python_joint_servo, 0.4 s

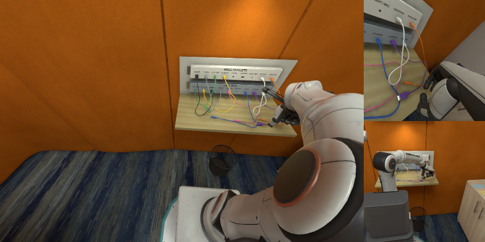R joints 34 -11 122 -30 39 26, 475 -302 930, 6 1 -100, 57 -82 3, 4, tips 25 48 155, 25 85 157, 9 62 105, -14 57 94, -30 56 85. Torso joints 353. Base. Camera 19 161 1419, 67 4 -74, 7 -100 0
arm.servo_j([0.592, -0.184, 2.125, -0.525, 0.672, 0.450])
arm.gripper.move(0.004)
arm.move_thumb(0.025, 0.048, 0.155)
arm.move_index(0.025, 0.085, 0.157)
arm.move_middle(0.009, 0.062, 0.105)
arm.move_ring(-0.014, 0.057, 0.094)
arm.move_little(-0.030, 0.056, 0.085)
torso.move(0.353)
base.move(0.000, 0.000, 0.000)

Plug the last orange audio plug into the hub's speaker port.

arm.servo_j([0.617, -0.075, 2.074, -0.499, 0.586, 0.418])
arm.move_thumb(0.025, 0.048, 0.154)
arm.move_little(-0.030, 0.056, 0.084)
